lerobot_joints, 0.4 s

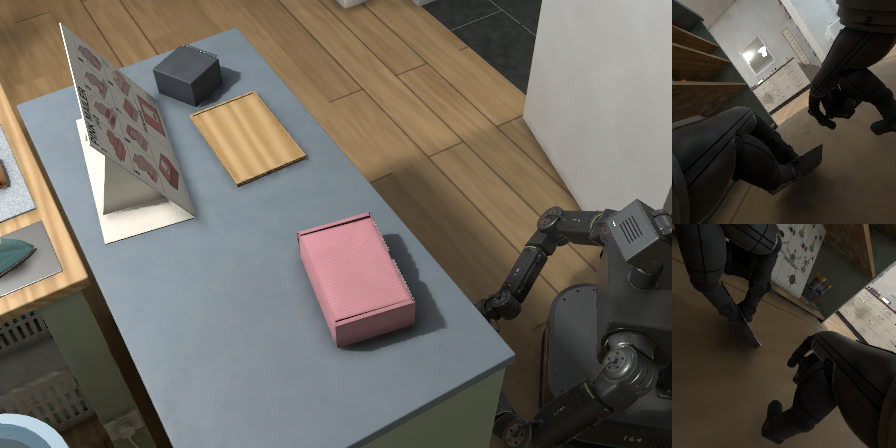R joints 34 42 -79 107 -10 -69 90, 477 -145 44, 24 -2 -97, 97 -10 24, 29, tips 13 11 91, 13 68 92, 5 37 63, -8 34 55, -18 33 50. L joints 42 25 -86 85 133 19 -73, 511 -65 70, 35 -49 -80, -64 50 -58, 0, tips 12 -28 104, 19 -38 104, 5 -36 103, -8 -36 47, -19 -35 43. Torso joints 22. Base. Camera 454 1265 2089, 17 -64 -75, -98 -21 -5
{"right_j1.pos": 34.4, "right_j2.pos": 41.8, "right_j3.pos": -79.2, "right_j4.pos": 107.4, "right_j5.pos": -10.4, "right_j6.pos": -68.7, "right_j7.pos": 90.2, "right_grip.pos": 35, "right_thumb_x.pos": 12.5, "right_thumb_y.pos": 11.0, "right_thumb_z.pos": 90.8, "right_index_x.pos": 12.9, "right_index_y.pos": 67.7, "right_index_z.pos": 91.6, "right_middle_x.pos": 5.1, "right_middle_y.pos": 36.5, "right_middle_z.pos": 62.6, "right_ring_x.pos": -7.9, "right_ring_y.pos": 33.9, "right_ring_z.pos": 55.2, "right_little_x.pos": -17.9, "right_little_y.pos": 32.8, "right_little_z.pos": 49.9, "left_j1.pos": 41.9, "left_j2.pos": 25.2, "left_j3.pos": -85.7, "left_j4.pos": 84.9, "left_j5.pos": 133.2, "left_j6.pos": 18.5, "left_j7.pos": -72.5, "left_grip.pos": 0, "left_thumb_x.pos": 11.9, "left_thumb_y.pos": -27.8, "left_thumb_z.pos": 104.1, "left_index_x.pos": 18.9, "left_index_y.pos": -37.7, "left_index_z.pos": 104.0, "left_middle_x.pos": 5.4, "left_middle_y.pos": -36.1, "left_middle_z.pos": 102.5, "left_ring_x.pos": -8.3, "left_ring_y.pos": -36.1, "left_ring_z.pos": 47.2, "left_little_x.pos": -18.5, "left_little_y.pos": -34.9, "left_little_z.pos": 42.9, "t1.pos": 21.7, "forward.pos": 0.0, "left.pos": 0.0, "turn_left.pos": 0.0}

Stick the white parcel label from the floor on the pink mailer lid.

{"right_j1.pos": 34.4, "right_j2.pos": 41.8, "right_j3.pos": -79.2, "right_j4.pos": 107.4, "right_j5.pos": -10.4, "right_j6.pos": -68.7, "right_j7.pos": 90.2, "right_grip.pos": 35, "right_thumb_x.pos": 12.6, "right_thumb_y.pos": 10.9, "right_thumb_z.pos": 90.9, "right_index_x.pos": 12.5, "right_index_y.pos": 67.7, "right_index_z.pos": 91.6, "right_middle_x.pos": 5.1, "right_middle_y.pos": 36.6, "right_middle_z.pos": 62.7, "right_ring_x.pos": -7.9, "right_ring_y.pos": 33.9, "right_ring_z.pos": 55.3, "right_little_x.pos": -17.7, "right_little_y.pos": 33.2, "right_little_z.pos": 49.6, "left_j1.pos": 49.4, "left_j2.pos": 27.3, "left_j3.pos": -91.3, "left_j4.pos": 91.2, "left_j5.pos": 143.5, "left_j6.pos": 23.1, "left_j7.pos": -76.1, "left_grip.pos": 0, "left_thumb_x.pos": 12.4, "left_thumb_y.pos": -37.1, "left_thumb_z.pos": 101.3, "left_index_x.pos": 18.3, "left_index_y.pos": -35.7, "left_index_z.pos": 103.5, "left_middle_x.pos": 4.5, "left_middle_y.pos": -32.4, "left_middle_z.pos": 100.5, "left_ring_x.pos": -8.4, "left_ring_y.pos": -36.2, "left_ring_z.pos": 47.1, "left_little_x.pos": -18.0, "left_little_y.pos": -34.9, "left_little_z.pos": 43.7, "t1.pos": 21.7, "forward.pos": 0.2, "left.pos": 0.0, "turn_left.pos": 0.0}
